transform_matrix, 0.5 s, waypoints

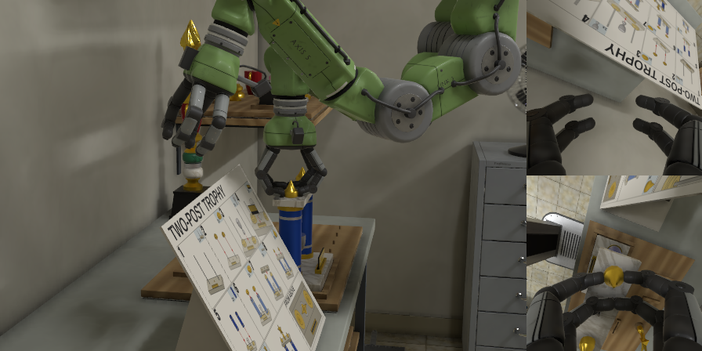R 404 161 947, 0 0 -100, 93 36 0, 20, tips 18 -18 130, 18 18 130, -18 6 126, -18 -7 126. L 507 471 1084, 35 19 -92, -49 87 -1, 54, tips 18 35 134, 18 -35 134, -18 -34 134, -18 35 134. Base. Camera 157 1587 1270, 20 -96 -19, -98 -20 0
right matrix: -0.364 0.931 0.004 0.404 0.931 0.364 -0.001 0.161 -0.002 0.004 -1.000 0.947; gripper: 0.020; thumb: 0.018 -0.018 0.130; index: 0.018 0.018 0.130; middle: -0.018 0.006 0.126; ring: -0.018 -0.007 0.126
left matrix: -0.794 -0.495 0.352 0.507 -0.455 0.869 0.195 0.471 -0.402 -0.006 -0.915 1.084; gripper: 0.054; thumb: 0.018 0.035 0.134; index: 0.018 -0.035 0.134; middle: -0.018 -0.034 0.134; ring: -0.018 0.035 0.134
base: 0.000 0.000 0.000

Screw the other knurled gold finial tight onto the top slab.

right matrix: -0.095 0.996 0.002 0.399 0.995 0.095 0.005 0.159 0.005 0.003 -1.000 0.947; gripper: 0.005; thumb: 0.018 -0.002 0.121; index: 0.018 -0.008 0.114; middle: -0.018 -0.007 0.117; ring: -0.018 0.006 0.117
left matrix: -0.794 -0.495 0.352 0.507 -0.455 0.869 0.194 0.471 -0.402 -0.006 -0.916 1.084; middle: -0.018 -0.034 0.133; ring: -0.018 0.034 0.134
